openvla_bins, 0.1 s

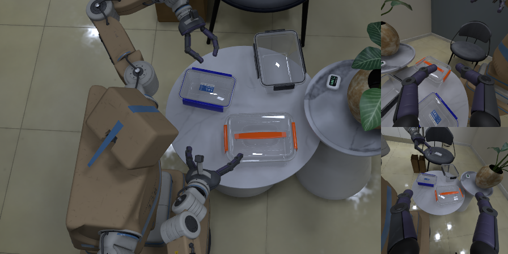R 66 75 1562, 29 -55 78, 95 12 -27, 126, tips 0 -74 146, 0 74 147. L 58 -237 1834, 48 87 -10, -85 43 -32, 37, tips 0 31 146, 0 -23 146. Camera 1945, -6 -42 -91

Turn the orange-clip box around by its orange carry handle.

128 128 128 128 128 128 255 128 128 128 128 128 128 132 132 130 136 137 129 50 128 122 127 128 135 126
